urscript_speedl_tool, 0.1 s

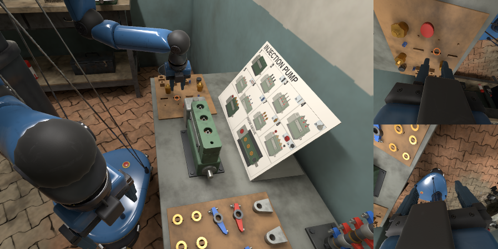R -136 409 124, 0 100 0, -56 0 -83, 94. L -26 507 678, -4 97 26, -99 1 -17, 33. Base. Camera 590, 2 74 67, 100 -3 0

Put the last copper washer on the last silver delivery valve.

speedl(in_tool([0.000, 0.000, 0.000, 0.00, 0.00, 0.00]), a=5) # right
rq_move(0) # right
speedl(in_tool([0.022, 0.001, 0.029, 0.00, 0.44, 0.00]), a=5) # left
rq_move(166) # left
set_base([0.000, 0.000, 0.00])
